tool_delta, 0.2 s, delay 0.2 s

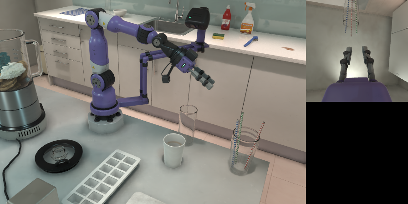R 188 363 773, 77 55 -31, 32 9 94, 28. Camera 649, 1 49 87, 100 -2 0

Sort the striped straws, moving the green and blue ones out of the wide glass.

R514498587499505497500
